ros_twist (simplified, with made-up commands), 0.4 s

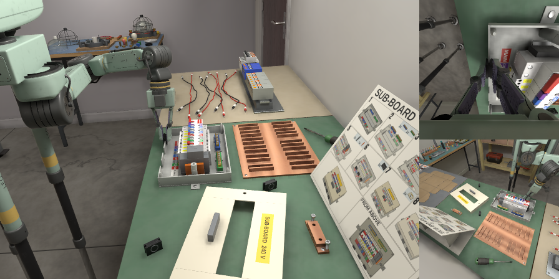R 513 118 47, 0 -21 -98, 100 0 0, 12. Base. Camera 664 -850 527, -1 88 -47, 100 -3 -6

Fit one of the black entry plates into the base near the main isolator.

twist: {linear: {x: 0.000, y: 0.000, z: -0.028}, angular: {x: 0.00, y: 0.00, z: 0.00}}
gripper: {position: 0.000}
cmd_vel: {linear: {x: 0.000, y: 0.000}, angular: {z: 0.000}}
